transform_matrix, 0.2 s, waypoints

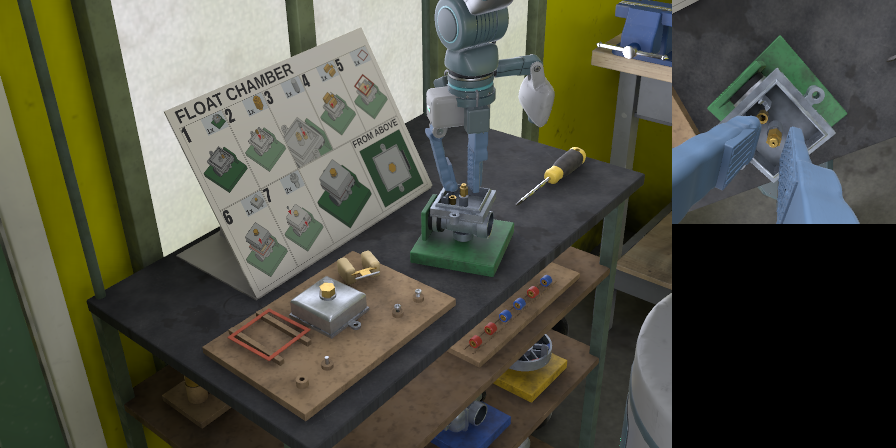R 501 -265 120, -1 0 -100, -76 -65 0, 21. Base. Camera 19 759 745, 50 -69 -52, -83 -55 -7
matrix: 0.647 -0.762 -0.008 0.501 -0.762 -0.647 0.004 -0.265 -0.008 0.004 -1.000 0.120; gripper: 0.021
base: 0.000 0.000 0.000

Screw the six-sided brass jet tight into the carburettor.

matrix: 0.646 -0.764 -0.008 0.502 -0.764 -0.646 0.003 -0.264 -0.008 0.004 -1.000 0.115
